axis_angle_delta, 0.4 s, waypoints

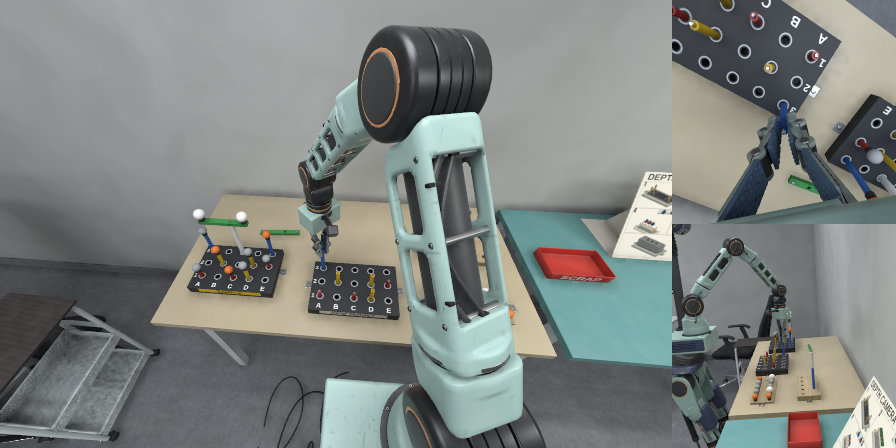R 461 215 134, -1 0 -100, -70 72 1, 10. Base. Camera -1 140 758, 67 5 -74, 7 -100 0

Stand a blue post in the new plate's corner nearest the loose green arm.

position: 0.0 0.0 -1.1; rotation: -0.30 -0.95 0.04 0.2; gripper: 0.0
base: 0.0 0.0 0.0
